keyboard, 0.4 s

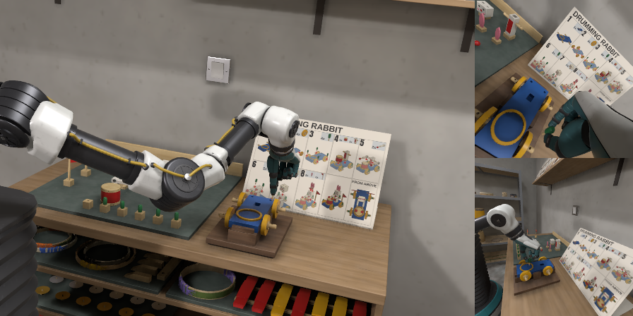R 146 527 1342, 0 100 -6, 26 6 96, 2, tips 15 34 124, 16 58 126, 6 44 72, -10 41 64, -22 39 57. Base. Camera 690, 3 32 95, 100 -9 0

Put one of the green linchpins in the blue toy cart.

> x2 B 0 3 -1.8
